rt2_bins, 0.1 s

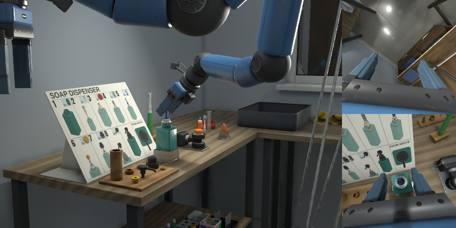R 379 -652 179, 58 -38 -72, -55 -84 0, 56. L 632 94 333, 0 0 -100, 0 100 0, 94. Base. Camera 383 767 386, -2 -99 -15, -100 2 0

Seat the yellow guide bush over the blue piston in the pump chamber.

0 129 133 136 128 128 136 102 128 128 128 128 128 128 0 128 128 128
